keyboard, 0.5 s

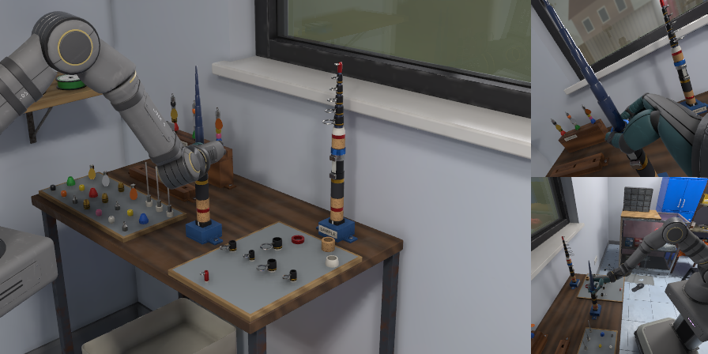R -148 549 1488, -40 29 87, 91 -1 42, 6, tips 14 25 103, 14 47 104, 5 39 51. Base. Camera 748, -1 38 92, 100 2 0

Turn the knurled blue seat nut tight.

> d1 w1 e5 x5 thumb -1 -7 5 index -2 6 5 middle 0 1 -1
